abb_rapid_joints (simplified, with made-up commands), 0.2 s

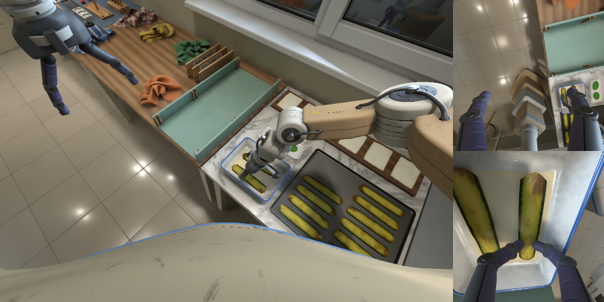R joints 72 14 -113 86 -45 -15 18, 351 -71 29, 6 26 -96, -77 63 12, 14, tips 0 -16 146, 0 15 147. L joints 141 29 -126 104 -72 39 -75, 378 270 396, 0 0 -100, 61 -79 0, 126, tips 0 75 146, 0 -74 147. Torso joints 591. Base. Head 0 60. Camera 84 1 663, 49 0 -87, 0 -100 0
T_ROB_R: MoveAbsJ [71.5,13.5,-112.9,86.2,-45.3,-15.0,17.9], v10, fine, tool0;
T_ROB_R: g_MoveTo 14.2;
T_ROB_R: Set_thumb [0.0,-15.8,146.0];
T_ROB_R: Set_index [0.0,14.9,146.6];
T_ROB_L: MoveAbsJ [140.7,29.1,-126.4,104.4,-71.9,39.1,-74.8], v10, fine, tool0;
T_ROB_L: g_MoveTo 126.1;
T_ROB_L: Set_thumb [0.0,74.6,146.0];
T_ROB_L: Set_index [0.0,-74.0,146.6];
Set_torso [591.2];
Set_base [0.0,0.0,0.0];
Set_head [-0.1,60.1];

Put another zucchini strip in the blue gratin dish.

T_ROB_R: MoveAbsJ [74.8,16.0,-113.4,92.7,-46.7,-15.7,21.6], v150, fine, tool0;
T_ROB_R: g_MoveTo 14.4;
T_ROB_R: Set_thumb [0.0,-15.9,146.5];
T_ROB_R: Set_index [0.0,15.2,146.7];
T_ROB_L: MoveAbsJ [140.8,29.1,-126.4,104.3,-72.0,39.2,-74.9], v10, fine, tool0;
Set_head [-0.1,60.0];
